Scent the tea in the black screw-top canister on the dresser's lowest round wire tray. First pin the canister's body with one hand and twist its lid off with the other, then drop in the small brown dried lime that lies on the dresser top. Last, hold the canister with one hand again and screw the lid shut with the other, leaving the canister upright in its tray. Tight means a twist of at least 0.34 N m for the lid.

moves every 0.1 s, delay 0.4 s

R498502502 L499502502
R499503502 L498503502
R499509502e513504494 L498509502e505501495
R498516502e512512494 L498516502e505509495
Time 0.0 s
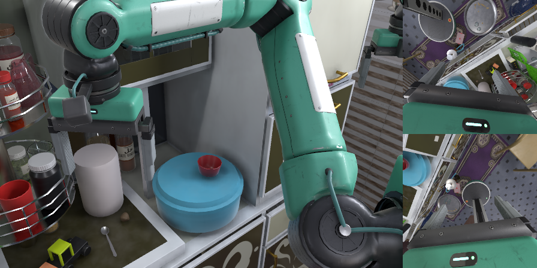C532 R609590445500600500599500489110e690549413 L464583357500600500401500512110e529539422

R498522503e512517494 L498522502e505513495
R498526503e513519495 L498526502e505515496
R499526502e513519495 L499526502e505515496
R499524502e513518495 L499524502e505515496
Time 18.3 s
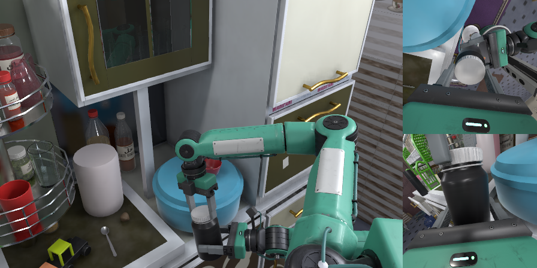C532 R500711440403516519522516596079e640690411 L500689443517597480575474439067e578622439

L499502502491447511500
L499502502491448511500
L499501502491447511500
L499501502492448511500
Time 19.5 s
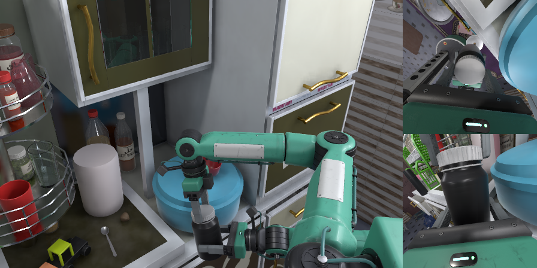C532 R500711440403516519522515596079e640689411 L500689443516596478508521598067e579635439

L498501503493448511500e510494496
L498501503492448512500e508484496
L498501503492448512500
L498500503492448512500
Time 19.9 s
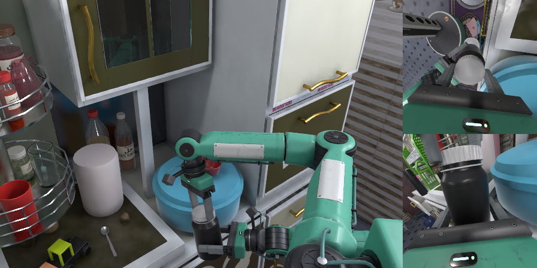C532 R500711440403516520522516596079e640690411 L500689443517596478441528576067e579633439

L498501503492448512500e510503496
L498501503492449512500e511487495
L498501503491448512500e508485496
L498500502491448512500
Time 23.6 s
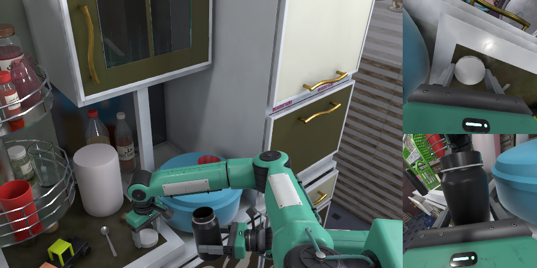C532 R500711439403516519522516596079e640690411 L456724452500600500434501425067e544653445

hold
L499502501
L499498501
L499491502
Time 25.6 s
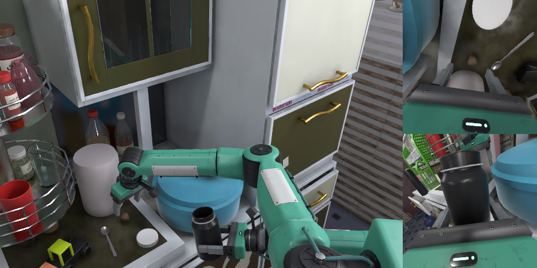C532 R500711440403516519522516596079e641690411 L438710473479596518435500424075e537648445

L492526505500500500497
L493525504
L495519504500500500497
L497514503
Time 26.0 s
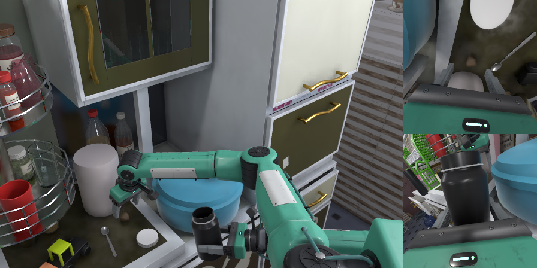C532 R500711440403516519522516596079e641690411 L436713473479596518435500424072e536649445

L497511503500500500497
L497507503
L498504502500500500497
hold
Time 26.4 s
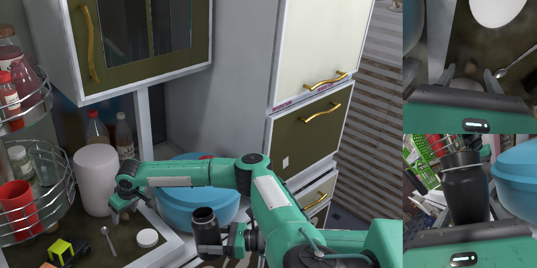C532 R500711440403516519522516596079e641690411 L434722475479596518435500424066e532654444

L499502501500500500497
hold
L499503502500500500497
hold
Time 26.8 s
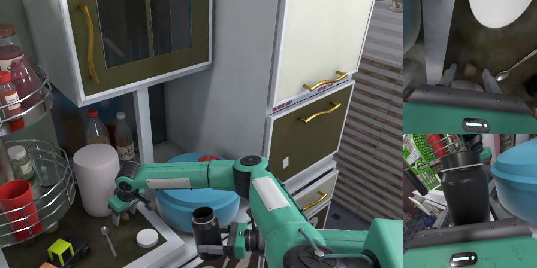C532 R500711440403516519522516596079e641690411 L434724475479596518435500424060e531656444

L499503502500500500497
hold
L499502501499500500497
hold
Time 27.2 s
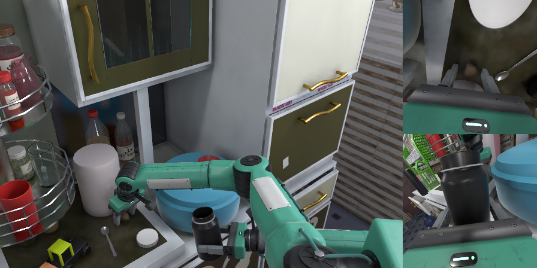C532 R500711440403516519522516596079e641690411 L434724475479596519435500424054e531656444

L498502502500500499497
hold
L499503501500500500497
hold
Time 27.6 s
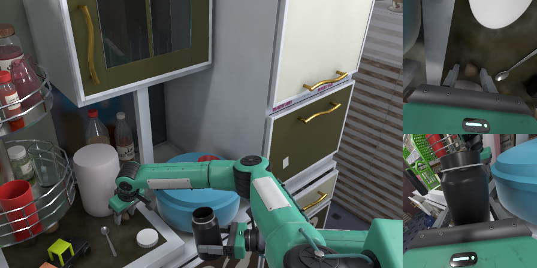C532 R500711440403516519522516596079e641690411 L434724475479596518435500424048e532656444

L499502502500500500497
hold
L498502501500500500497
hold
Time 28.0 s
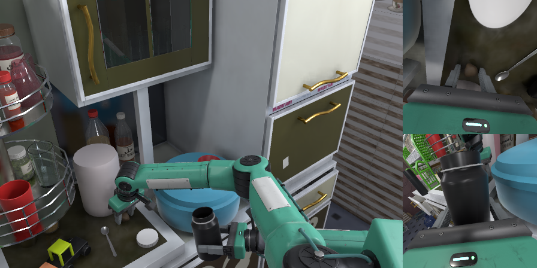C532 R500711440403516519522516596079e641690411 L434724475479596518435500424042e531656444

L499503502500500500497
hold
L499503502500500500497
hold
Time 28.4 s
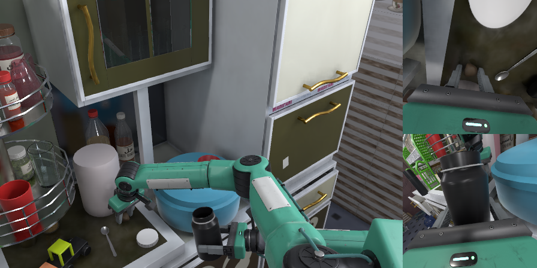C532 R500711440403516519522516596079e641690411 L434724475479596519435500424036e531656444

L499502501499500500497
hold
L499501501500500500497
L500496500
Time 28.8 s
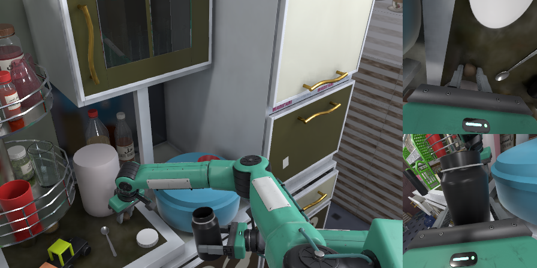C532 R500711440403516519522516596079e641690411 L434724475479596519435500424031e531656444

L502487499500500499497
L506474496499499499497
L511463494498498498497
L515456492496497496497
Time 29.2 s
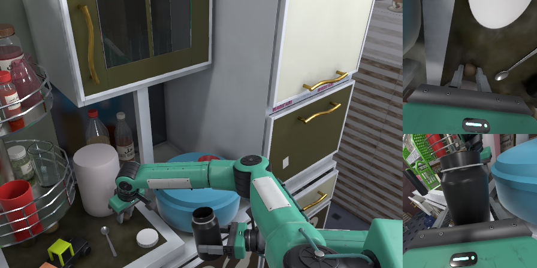C532 R500711440403516519522516596079e641690411 L434723475479596518435500424029e532655444

L517454491494496494497
L520455490492495492497
L524457488491494491497
L532465486491493491497
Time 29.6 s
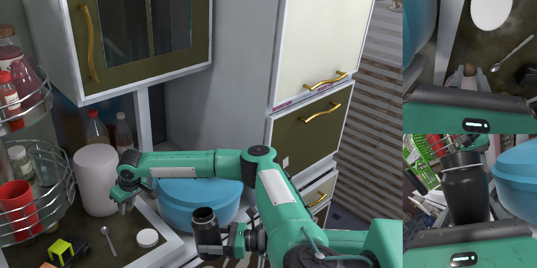C532 R500711440403516519522516596079e641690411 L438709472481597516436500423028e536648445

L540472484490493490497
L546480482491494491497
L548488481492495492497
L551494481492495492497
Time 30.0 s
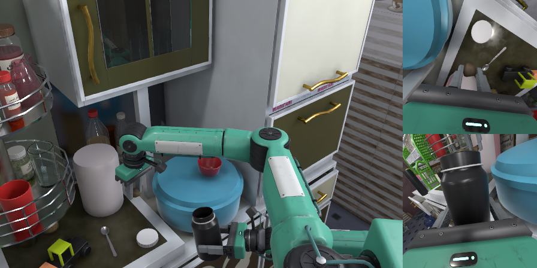C532 R500711440403516519522516596079e641690411 L448689466491600504442498418028e541635446

L551498481493495493497
L551502480493495493497
L548506481493496494497
L541510483494497495497
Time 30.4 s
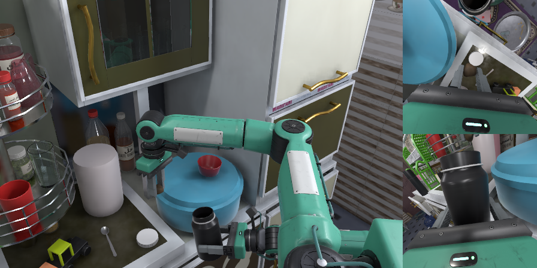C532 R500711440403516519522516596079e640690411 L472680457505599490450494413028e558629445

L531513487496497496497
L520515491497498497497
L510514496498499498497
L503510499499500499497
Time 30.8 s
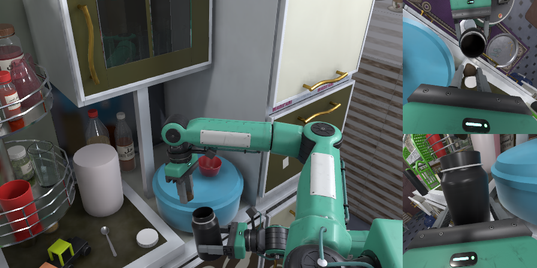C532 R500711440403516519522516596079e640690411 L493681448514598483455490411028e574630441

L499505501500500499497
L499502501500500500497
L499501501500500500497
L499502501500500500528
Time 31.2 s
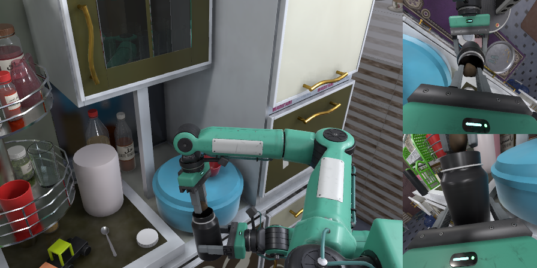C532 R500711440403516519522516596079e640690411 L499685445517597480457489410028e578632440

hold
L499502502
hold
hold
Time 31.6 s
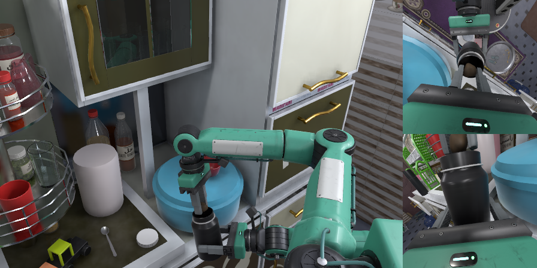C532 R500711440403516519522516596079e640690411 L499686444517597481457490410029e578632440

hold
hold
hold
hold
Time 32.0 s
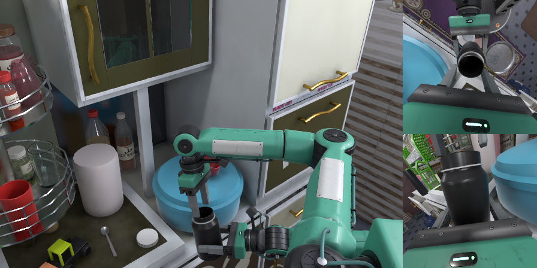C532 R500711440403516519522516596079e640690411 L499686445517597481457490410056e578632440

hold
L497496503
L492491505500501500536
L479488507501502501500
L466489508503504502500e483486505
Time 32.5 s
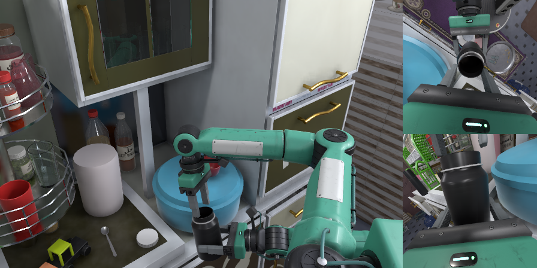C532 R500711440403516519522516596079e640690411 L499686445517597481457490410056e578632440

L457495509504505502500e475488507
L452502508504506503500e470492507
L452510508505506503500
L454517508506507504500
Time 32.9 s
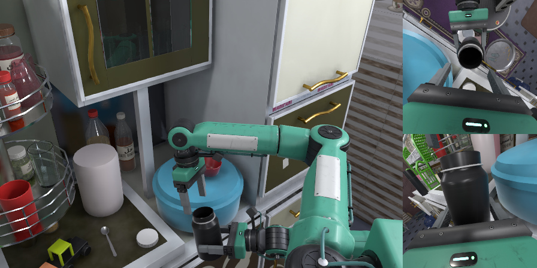C532 R500711440403516519522516596079e640690411 L493681446515597482455490411092e575630441

L459527507506508504500
L466536506506508504500
L474543506506507505500
L481547505506507504500
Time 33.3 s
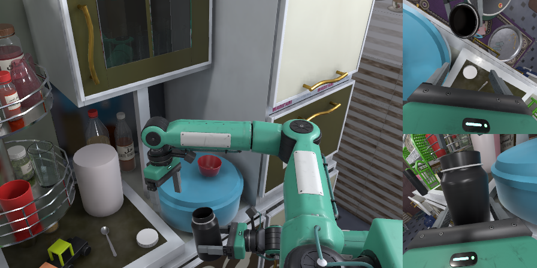C532 R500711440403516519522516596079e640690411 L473682450510599488447495415092e558629445

L488546504504506503500
L491542503503504503500
L494531503
L497520502
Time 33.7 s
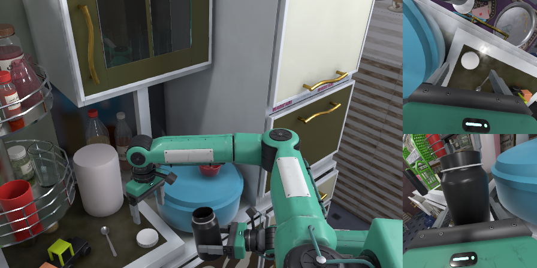C532 R500711440403516519522516596079e640690411 L459698452503600496438499422092e548636446

L499510501
hold
hold
L499508502
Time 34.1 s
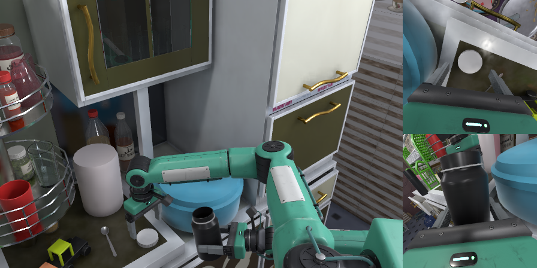C532 R500711440403516519522516596079e640690411 L456713452500600500434500425092e545645446

L499515502
L499520502
L499521502
L499518501
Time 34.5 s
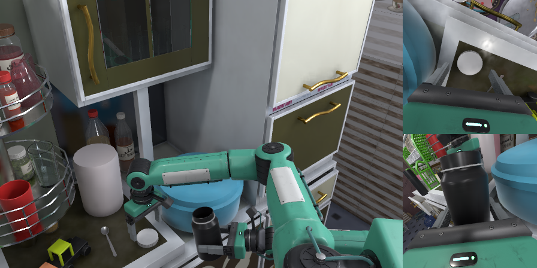C532 R500711440403516519522516596079e640690411 L456714452500600500434500425092e545646446

L499514501
L499508501
hold
L499502502500500500460
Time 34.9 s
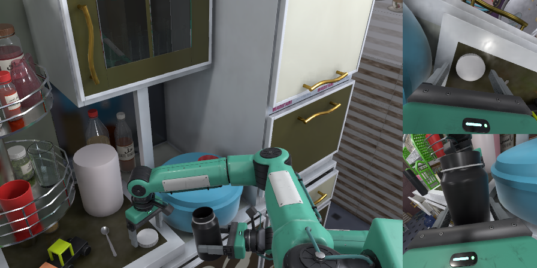C532 R500711440403516519522516596079e640690411 L456723453500600500434500425092e544651445

L499502502500500500460
L499502501500500500460
L499502501500500500490
L499501501500500500490
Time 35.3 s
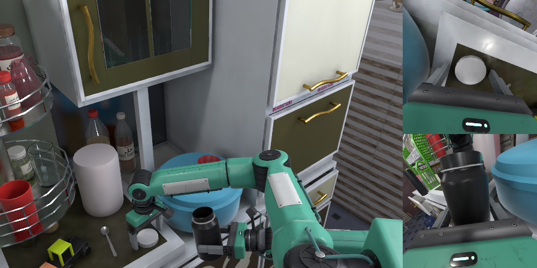C532 R500711440403516519522516596079e640690411 L456724453500600500434500425080e544652445

L499495501500500500490
L499485502
L501471501499500499500
L503458500498499499500
L505451500498497498500
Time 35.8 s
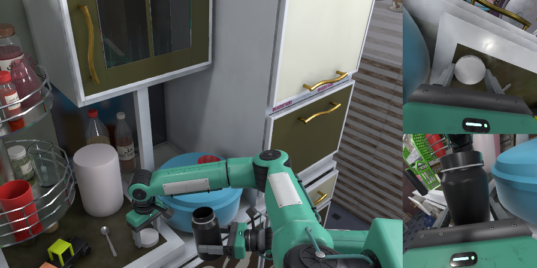C532 R500711440403516519522516596079e640690411 L456724453500600500434500425067e544652445

L509449500497495497500
L513450498495494497500
L519453497494493496500
L530460496493492495500
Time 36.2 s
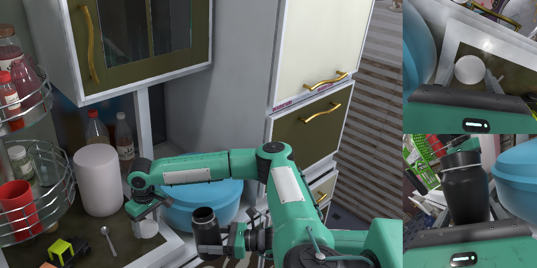C532 R500711440403516519522516596079e640690411 L457711452500600499434500425067e546644446

L540470495493492495500
L548482495493492496500
L552493494493492496500
L552503493494493496500
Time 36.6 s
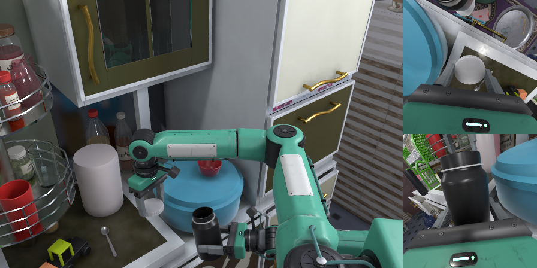C532 R500711440403516519522516596079e640690411 L464688451505600493441498419067e551632446

L545511493495495496500e546500486
L530516495496497498500e534501488
L514516498
L504511500499499499500
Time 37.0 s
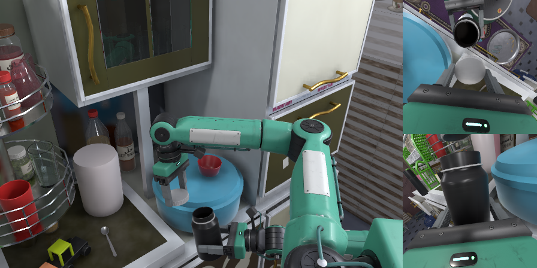C532 R500711440403516519522516596079e640690411 L484678448513598484452492413067e567628443

hold
L499502501
hold
hold
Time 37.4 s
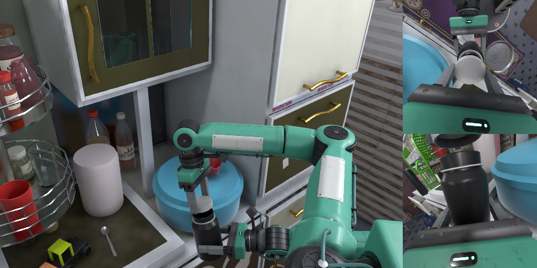C532 R500711440403516519522516596079e640690412 L499682445516597480456489411067e578630439

hold
Re507499497 L496504503497500493500e492484502
L494506503494499487500e478473506
L495509501495498489500e486478503
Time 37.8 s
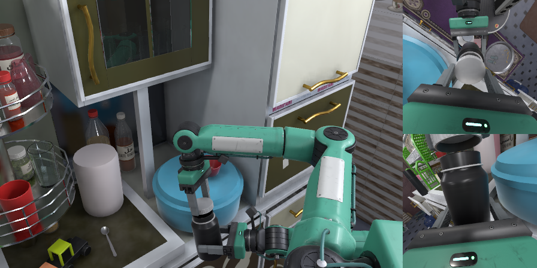C532 R500711440403516519522516596079e640690412 L499683445517596480457489411067e578630439

L499511500498499495500
L504506499
L506503498500500501500
L504504498502501505500
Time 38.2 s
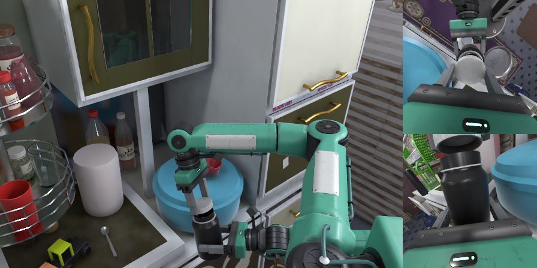C532 R501710440403516519522516596079e640689411 L498684445526593476456489411067e572625442

L501507500504501509500
L499508501504501509500
L499508501503501507500
L499506501502501504500
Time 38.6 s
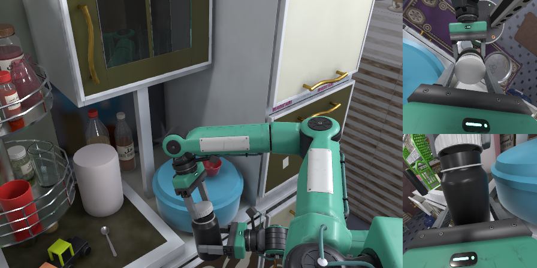C532 R501711440403516519522516596079e640689411 L500686444529592475457490411067e573625441

hold
L498503502
hold
L499503502501503500500
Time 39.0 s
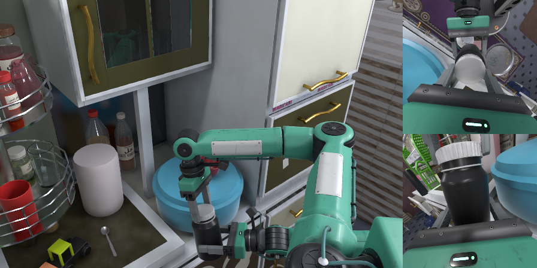C532 R500711440403516520522516596079e640689411 L500689443518596479456489411067e578628439

L499503502504521496500
L499503502508541491500
L499503502510550490500e509484495
L499503502510551490500
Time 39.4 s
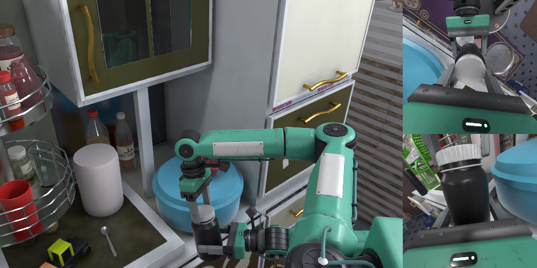C532 R500711440403516520522516596079e640689411 L500689443517596480456489411067e579628439

L499503502509551489500
L499504502509551489500e507482495
L498503502509552489500e506480495
L498503501509551490500
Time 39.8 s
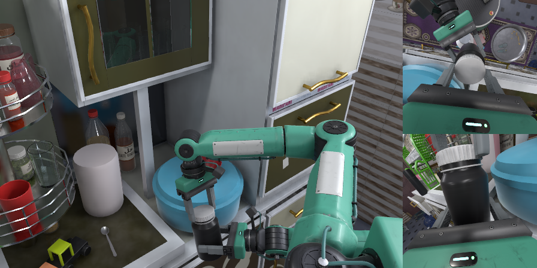C532 R500711440403516520522516596079e640689411 L500689443517596480412505452067e578624439

L499503501510551490500
L499504501509551490500e508481493
L498503502509551490500e506478493
L498503502509551490500
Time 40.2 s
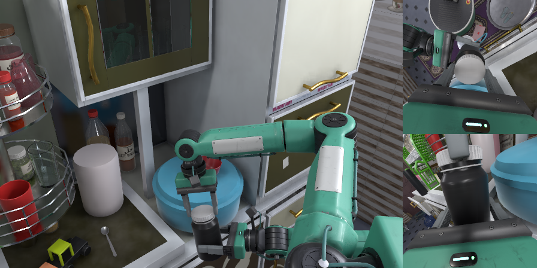C532 R500711440403516520522516596079e640689411 L500689443517596479404521519067e577620439

L498503502509551490500
L498504502509551490500
L498503502509551490500
L498503502510551490500e504477492
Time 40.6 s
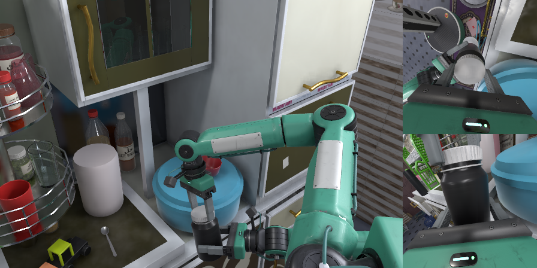C532 R500711440403516520522516596079e640689411 L500689443517596480459526588067e575612438

L498503502510551490500
L498503502509551491500e503475490
L498504502509552491500
L498503502509552490500
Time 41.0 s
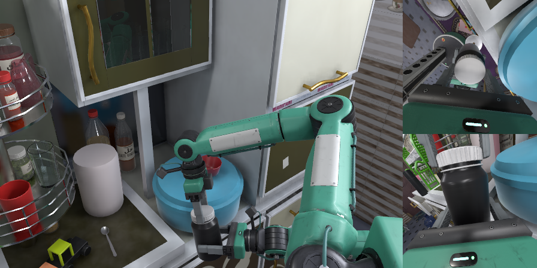C532 R500711440403516520522517596079e640689411 L500689443518596480537513592067e573606437

L498503502509552490500
L498503502510551490500
L498503502510551490500
L499503502509548492500
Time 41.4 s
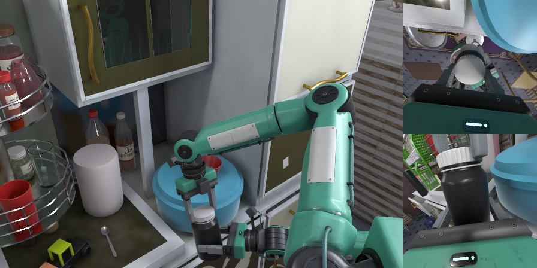C532 R500711440403516520523517596079e640690411 L500689443517596480587494549067e570599436

L499503502506530496500
L499503502502513499500
hold
hold
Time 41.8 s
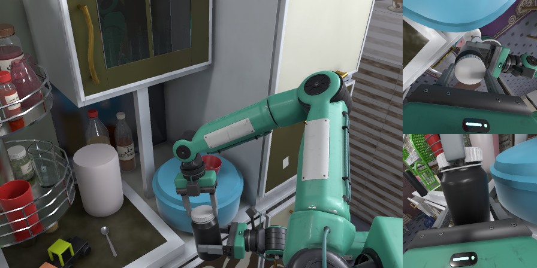C532 R500711440403516520523517596079e640690410 L500689443518596480593477473067e564591434

L499503503501503499529
hold
L499502502
L499502501500501500500
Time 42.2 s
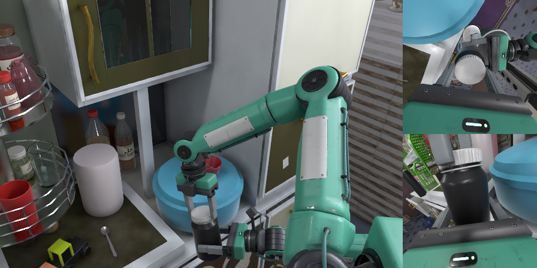C532 R500711440404516522524516596079e640691409 L500690443517597480583475450067e563589433

L499502501500500500500
L499502502503497498500
L499502502507494496500
L499502502510492494500
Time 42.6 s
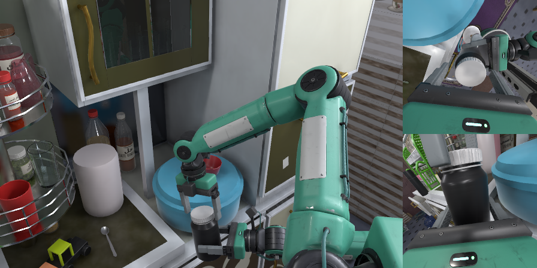C532 R500711439403516519522516596079e640689411 L500690443517597481582475448096e563589433

L500502502513490494500
L500503502514489494500
L500502502513489494500e482472484
L500502503513489494500
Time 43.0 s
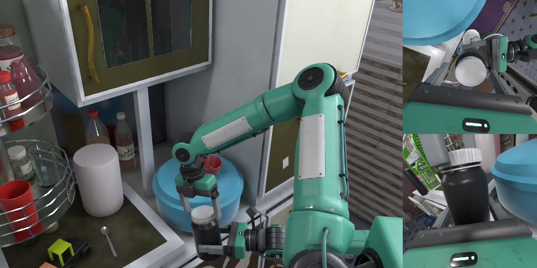C532 R500711440403516519522516596079e640689411 L500690444522597489584476451096e558585432

L499502503514489495500
L500503503514490496500
L500502503514490496500
L500502504515489496500
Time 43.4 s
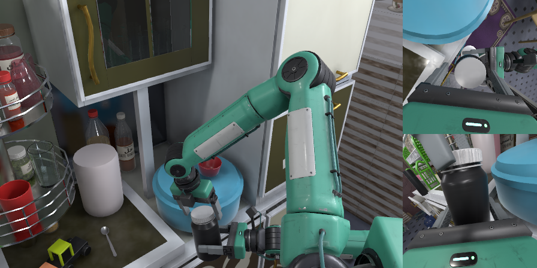C532 R500711440403516519522516596079e640689411 L500690444530595510588477460096e549578429

L499502503515489496500
L499502503515490497500
L499502504515490498500
L499501504514490498500
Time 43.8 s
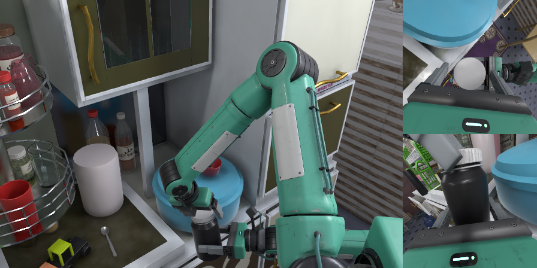C532 R500711440403516519522516596079e640689411 L501690445532588536593478470096e538572425

L499501503515490498500
L499501503515490499500e495509505
L498502503515490499500e509518517
L499501505515490500500e513524520
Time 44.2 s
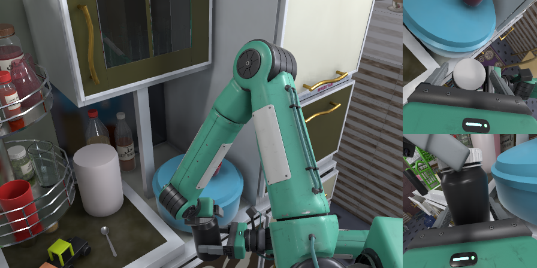C532 R500711440403516519522516596079e640689411 L500690445528575560596480480096e526570421

L498501504515490500500e511525519
L498501503514491500500e510524517
L498501502511494501500e509518513
L498501501506497500500
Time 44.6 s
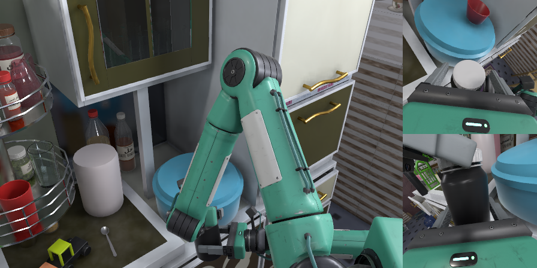C532 R500711440403516519522516596079e640689411 L500690446517556581598481492096e523580428

L499502501
hold
hold
hold
